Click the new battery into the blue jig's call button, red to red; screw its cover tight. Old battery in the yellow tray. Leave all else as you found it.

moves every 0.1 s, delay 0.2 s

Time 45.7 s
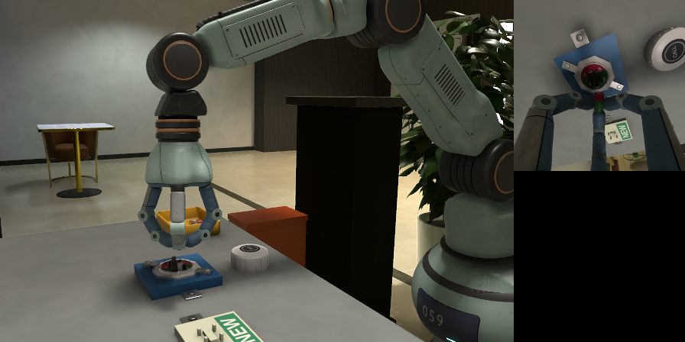C510 R474557394502600493594496467010t500484632i512507633m491504630e551470432

R498509505500488500500
R499506501t500505497i496493496m501500500
R500503500t500504497i497494496m499501500
hold
hold
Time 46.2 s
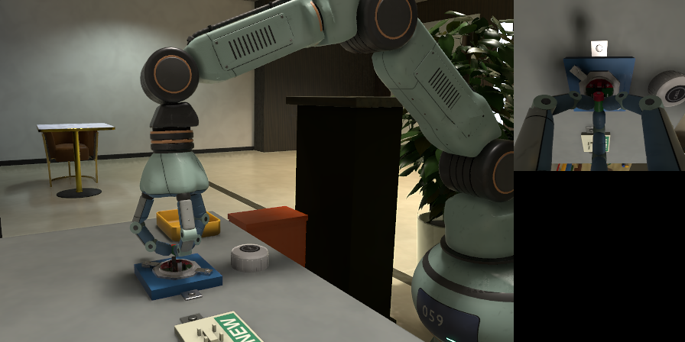C510 R473561398504600493600496495011t500484632i512507633m491505631e549472433

hold
R500501500i497495497m503499499
R500503501500499500500
R500504502
R500503501501500501500
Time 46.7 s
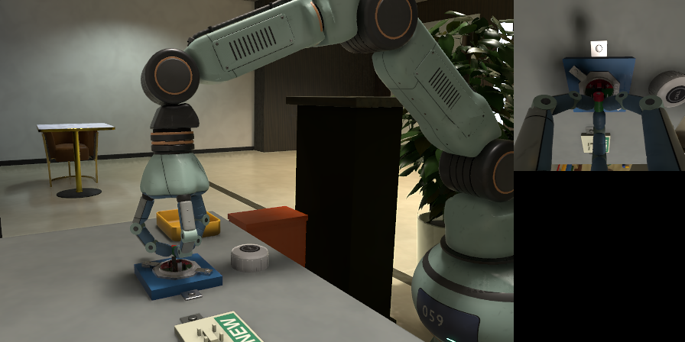C510 R473561398504600493600496495011t500484632i512507633m491505631e549472433

R500503500502500502500m500499500
R500503499503500502500
R500503499504500502500
R500503499504500502500t500503498i498496498
R500502500503500502500t500501499i499499499
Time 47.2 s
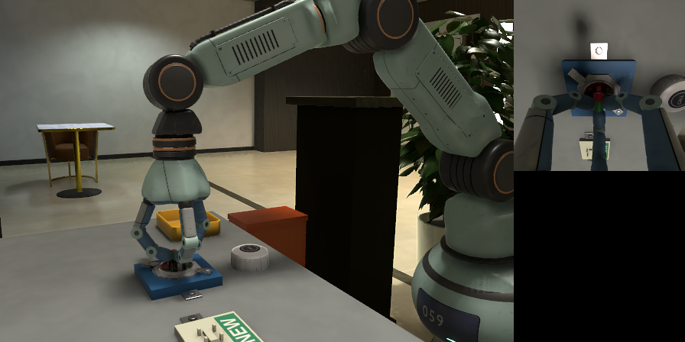C510 R473563398501600497600498496011t500484632i512507633m491505631e549472432

Rt500499500i501501500m499501500
R500500500t500496500i503502500m497502500
Rt500494500i505502500m496503500
Ri504502500
Rt500499500i503502500m495503501
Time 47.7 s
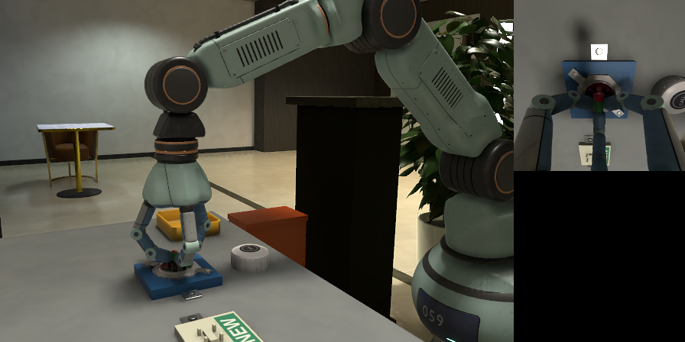C510 R473563398499600500600501496015t500482632i513508632m489506631e549472431

Ri502501500
Rm496502501
Rt500501501
hold
hold
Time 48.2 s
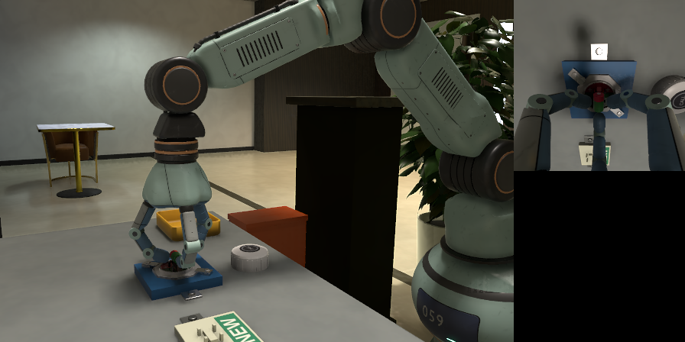C510 R473563398499600500600501496024t500479632i517510632m484509632e549472431

R500496501
R499491502t500505499i496498500m504498500
R497490505t500505499
R496492506500501499500t500505500i496498500
R497496504t500504500i496498500m504498500
R499499502500500500500i496498500m504498500
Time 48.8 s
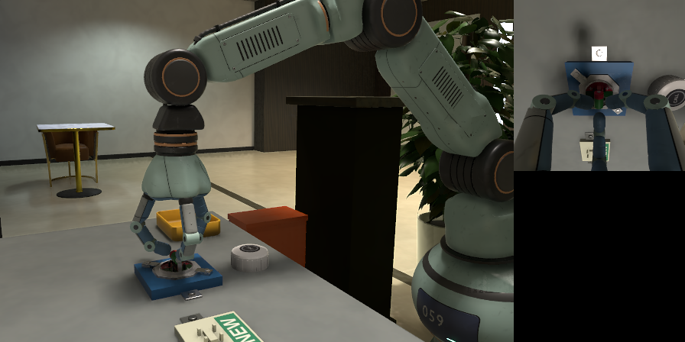C510 R473560399499600500600501496018t500483632i515509633m485509632e550472432

R500501501t500504500i496497500m504498500
R500502500t500502500i498499500m502499500
R500505500t500504498i494496496m506496496
R500508500t500502500i498499500m502499500
R500510500t500506496i492495494m508495494
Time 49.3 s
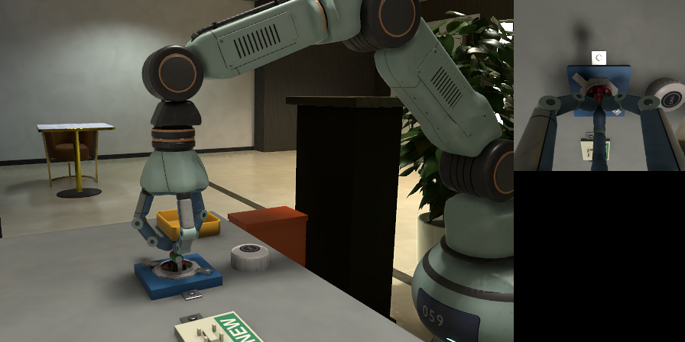C510 R472560400500600500600500495007t500489632i510506633m490506632e549472432

R500512500t500510493i487492489m513493490
R500513500i487492489
R500511500t500508495i488492491m511494492
hold
Ri489494492
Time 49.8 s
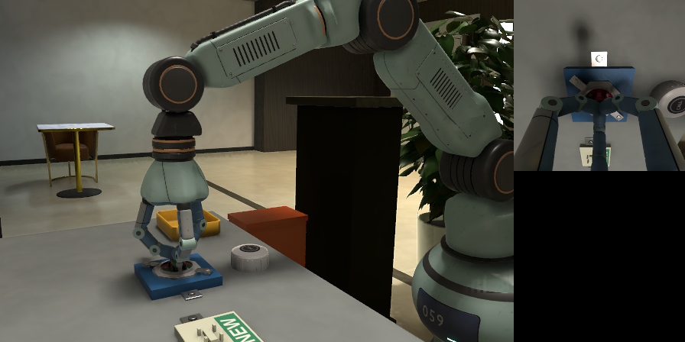C510 R472563400499600500600501495000t500493629i506504629m494503629e549473432

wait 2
R500504500t500506497i490495494m509495494
R500497500t500499500i498499498m502499499
R500490500t500490503i508505502m492505503
R500485500t500487503i512507503m488507503
R500485500
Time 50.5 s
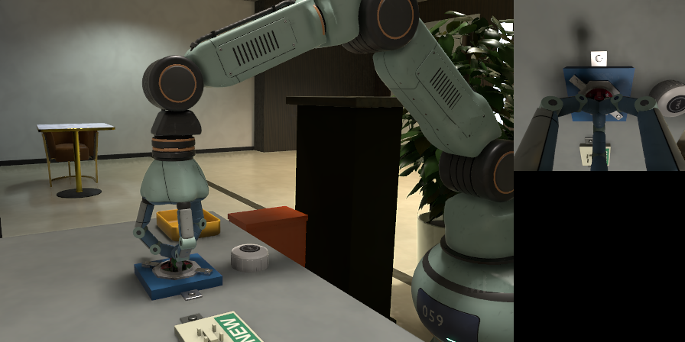C510 R472562400500600500600500495000t500491630i506503630m494503629e549472432

R500489500
R500494500
hold
hold
hold
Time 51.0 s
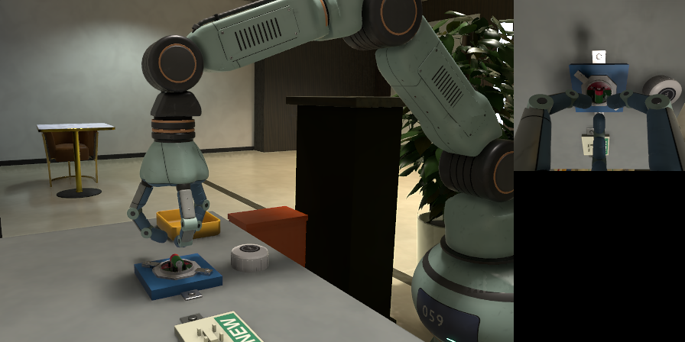C510 R472556400500600500600500495025t500479633i518510633m482510632e550471433

hold
Rt500493506i506504506m494504506
Rt500479513i523513515m478513515
Rt500453515i538522515m462522516
Rt500452509i544526508m455526508
Rt500463501i530517501m470518501
Rt500481497i518510497m482511497
hold
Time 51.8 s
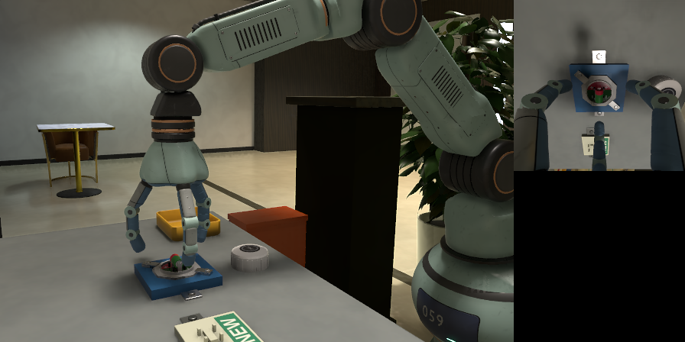C510 R472556400500600500600500495107t500437650i553531650m447530650e550471432

hold
Ri502501499
R501500501t500505500i496498499m505497499
R504499503500499500500t500513500i490494500m510494500
R508498504i490494500
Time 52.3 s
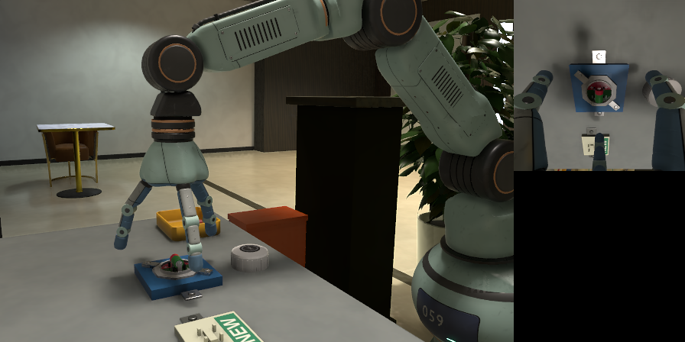C510 R472556400500600500600500495142t500418647i570540647m429541647e550471432

R512498506500498500500t500509500i490494500m509495500
R514499507500497500500t500506500i490495500m509495500
R515499508500497500500t500505500i490495500m509495500
R515500508500497500500t500505500i490494500m509495500
R515500507500497500500t500506500i490494500m509495500
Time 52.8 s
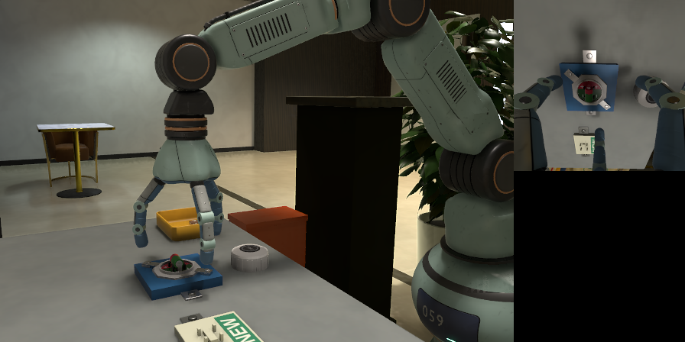C510 R477556403500600500600500498116t500433647i556532647m443533647e554467434

R515500507500497499500t500507500i491494500m509495500
R515500508500497499500t500508500i496498500m508495500
R515501508500498500500t500508500i497498500m503498500
R515501508500498500500t500508500m503498500
R515501507500497500500t500500499i494497499m505497499
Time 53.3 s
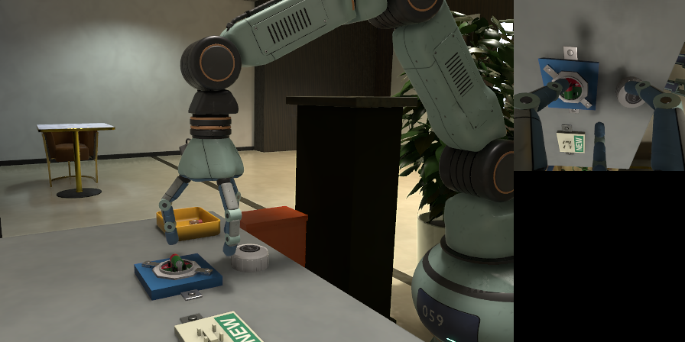C510 R485556407500600500600500504089t500443647i543525647m456526647e561461437

R515501507500497500500t500512498i480489495m520488495
R515502508500497500500t500504499i495497499m505497499
R515503508501497499500t500503500i505503501m495503500
R514504507501498499500m489506502
R511505505500498500500
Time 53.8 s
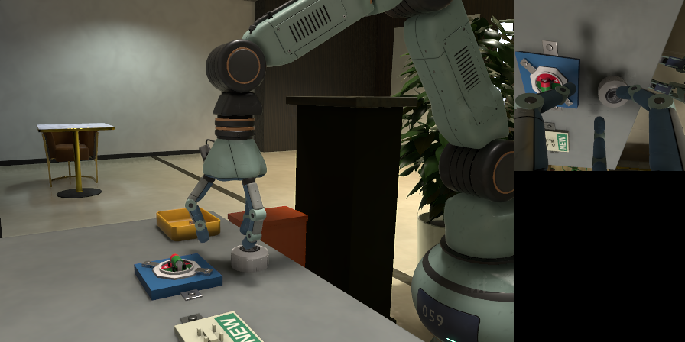C510 R493556411499600499600501509060t500455646i530517644m470518645e568456440

R508505504500498500500
R504503503t500499500
hold
R500500500
hold
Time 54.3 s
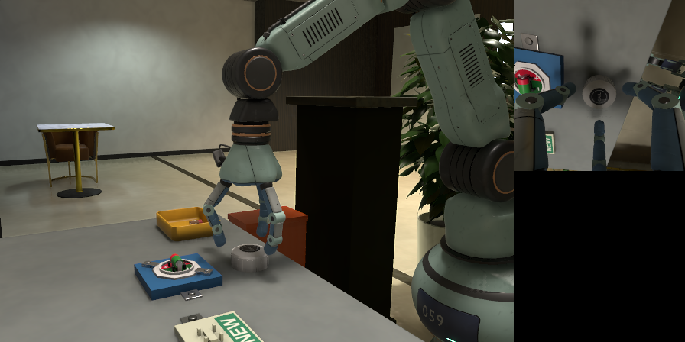C510 R499559413500600500599500513078t500453646i540524647m459523647e571454441

Rm501500500
R500504499t500508499i490494498m511494498
R500509499t500505500i496497500m504498500
R499512499t500505500i496497500m504497500
R499512499t500504501i497498501m503498501
R500510500
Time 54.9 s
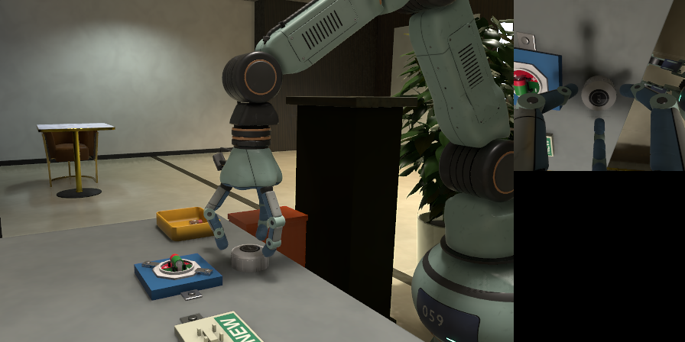C510 R499561413500600500599500513066t500458646i535520646m465520646e570455441

R500506500t500504500i496498500m504498500
R500503500t500505500i496498500m504498500
Rt500505500i496498500m504498500
Rt500500501i499500500m504498500
Rt500511497i485491495m515491495
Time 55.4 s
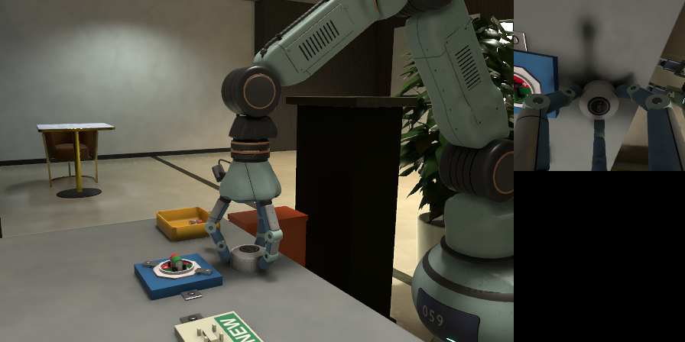C510 R499565413500600500599500513057t500463647i532518647m469518647e568456440

R500499500t500524490i470483485m529483485
R500495500t500534484i460477475m539477475
R499490500
R496485498
R491480495
R478480488
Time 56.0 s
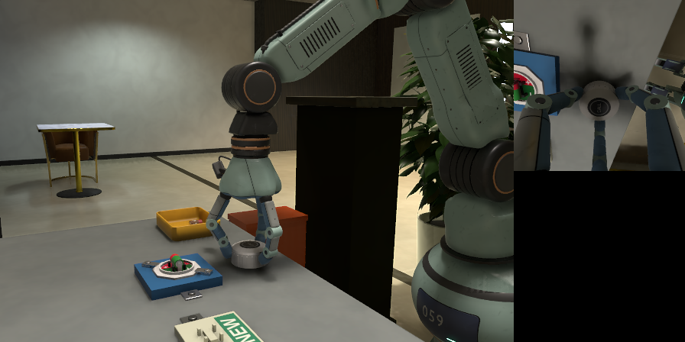C510 R499563413500600500599500513051t500466646i529517646m471517646e569455441

R466483482500499500500
R460489479
R460495479
R464501481
R471505485500499500500
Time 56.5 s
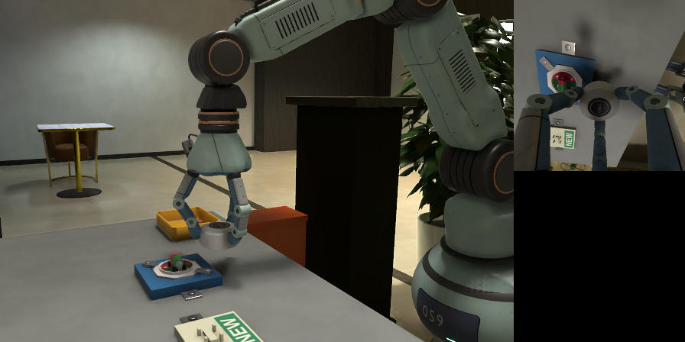C510 R485554406500600500599500513051t500466646i529517646m471517646e561461437

R483509492
R493511497
R498509499499500501500
R500507500
hold
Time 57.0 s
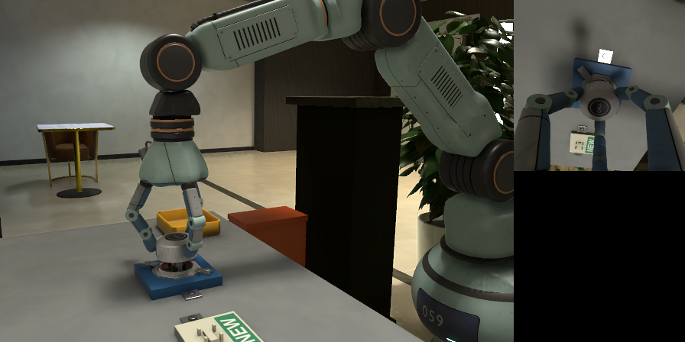C510 R472557400501600500599499514051t500466646i529517646m471517646e550472432

hold
hold
R500502500
R500504500
R500505500
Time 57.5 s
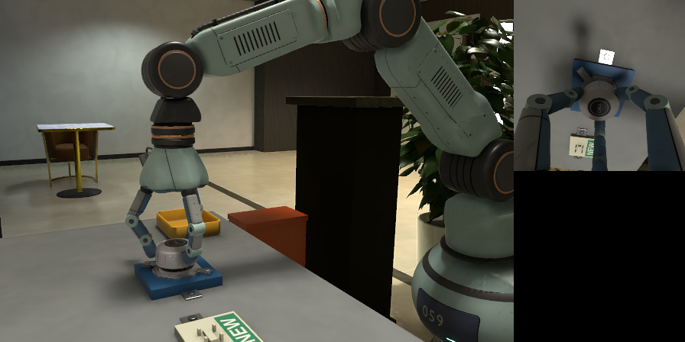C510 R472559400500600500599500514051t500466646i529517646m471517646e550472432

R500504500500502500500
R500503500500512500500
R500501500500524500500
R500501500500538500500
R500501500500549500500m537475475
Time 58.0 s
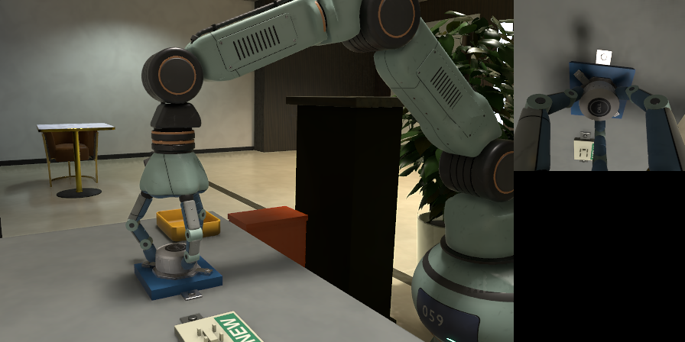C510 R472560400500600500600500502051t500466646i529517646m472518646e549472432

R500501500500553500500
R500501500500555500500
R500501500500555500500
R500501500500554500500
R500501500500555500500
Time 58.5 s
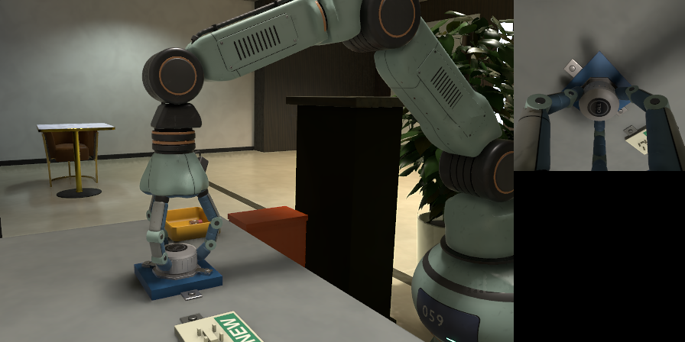C510 R472560400500600500561500420051t500466646i529517646m471517646e549472432

R500501500500555500500i463477477m538476475
R500501500500554500500
R500501500500555500500
R500501500500555500500
R500501500500554500500
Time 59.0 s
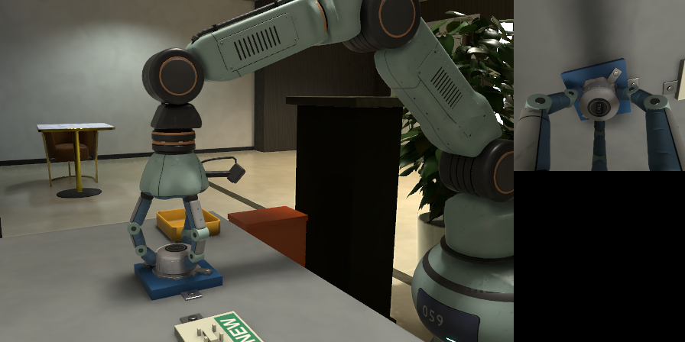C510 R472561400500600500463500407051t500466646i529517646m471517646e549472432

R500501500499555500500
R500501500499556500500
R500501500500555500500
R500501500500554500500
R501501500500555500500
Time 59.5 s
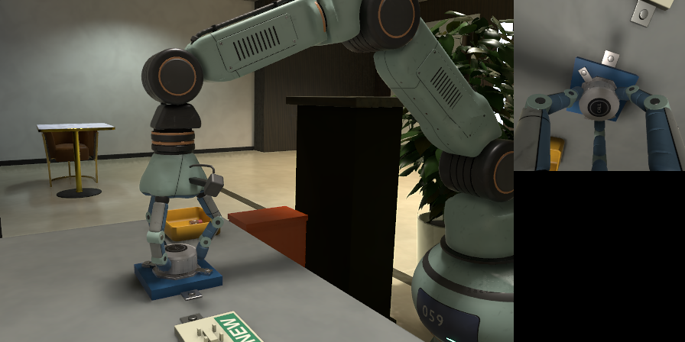C510 R472561400500600500401500485051t500466646i529517646m471517646e549472432

R501501500500555500500
R500501500500554500500
R500501500500555500500
R500501500500555500500
R500501500500554500500
